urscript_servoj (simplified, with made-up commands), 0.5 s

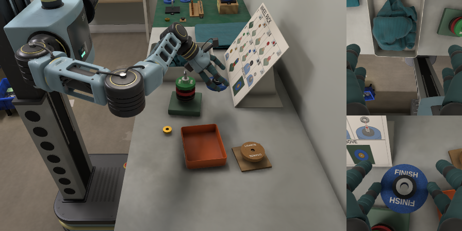R joints 87 31 -88 105 -137 80 -12, 591 -70 173, 71 -1 -71, -1 -100 0, 83, tips 19 -50 131, 19 50 131, -19 42 133, -19 -42 133. L joints 147 33 -127 75 -47 103 -59, 479 232 397, 0 0 -100, 0 -100 0, 112, tips 19 66 131, 19 -66 131, -19 -66 131, -19 66 131. Torso joints 650. Base. Camera 456 -877 716, -3 75 -66, 100 1 -3
right: servoj([1.5120, 0.5364, -1.5323, 1.8257, -2.3842, 1.3969, -0.2106])
right: rq_move(65)
right: set_thumb([0.019, -0.050, 0.131])
right: set_index([0.019, 0.050, 0.131])
right: set_middle([-0.019, 0.042, 0.133])
right: set_ring([-0.019, -0.042, 0.133])
left: servoj([2.5714, 0.5768, -2.2164, 1.3126, -0.8131, 1.7918, -1.0227])
left: rq_move(0)
left: set_thumb([0.019, 0.066, 0.131])
left: set_index([0.019, -0.066, 0.131])
left: set_middle([-0.019, -0.066, 0.131])
left: set_ring([-0.019, 0.066, 0.131])
set_torso([0.650])
set_base([0.000, 0.000, 0.0000])

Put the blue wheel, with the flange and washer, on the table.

right: servoj([1.4270, 0.5249, -1.5747, 1.5740, -2.4410, 1.1628, -0.3187])
right: rq_move(64)
right: set_middle([-0.019, 0.032, 0.133])
right: set_ring([-0.019, -0.031, 0.134])
set_base([0.000, 0.000, -0.0005])
